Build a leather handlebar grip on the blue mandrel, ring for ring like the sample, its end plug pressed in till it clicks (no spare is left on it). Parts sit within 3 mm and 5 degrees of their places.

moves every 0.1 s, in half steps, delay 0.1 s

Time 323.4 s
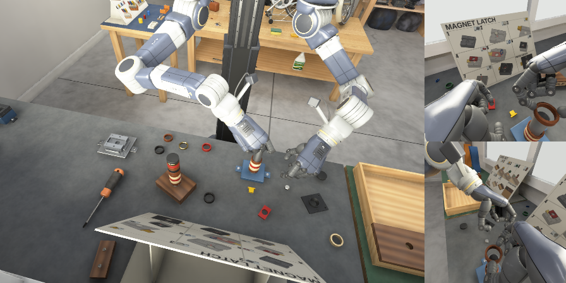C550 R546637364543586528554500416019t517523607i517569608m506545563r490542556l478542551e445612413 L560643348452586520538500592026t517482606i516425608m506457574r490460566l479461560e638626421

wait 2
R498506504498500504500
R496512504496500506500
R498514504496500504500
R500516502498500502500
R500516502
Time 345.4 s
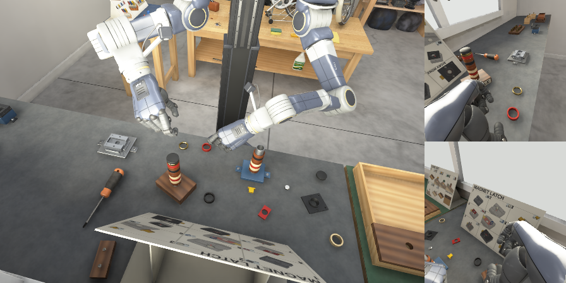C550 R485606351551586504508500400026t516519607i516575608m506543574r490541566l479539559e421597437 L513654384474587542584499554026t517481607i516425608m506456574r490460566l479461560e617630409

L463558531
L482552516
L496540508500498502500
L502520502
hold
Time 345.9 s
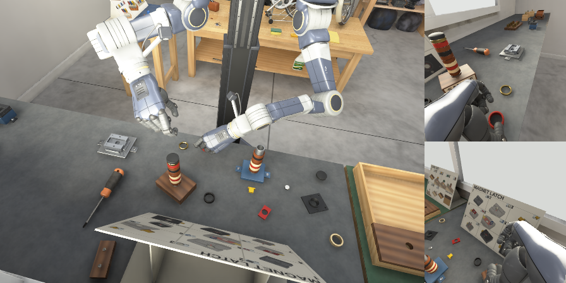C550 R484606351551586504508500400026t516519607i516575608m506543574r490541566l479539559e421597437 L503668391473586543584499554026t517481607i516425608m506456574r490460566l479461560e611636413

hold
L502510502500502500500
L502522500
L502528500
L502524502t500496500i500505500e500504504
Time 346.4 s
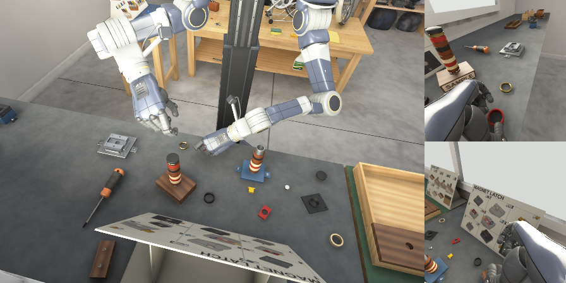C550 R484606351551586504508500400026t516519607i516575608m506543574r490541566l479539559e421597437 L503672390473586544584500554026t517481607i516425608m506456574r490460566l479461560e611637414

L502516504t500495500
L502508502i500505500
Li501506500
Lt500504500i501503500
Lt500501499i501502498l500500499
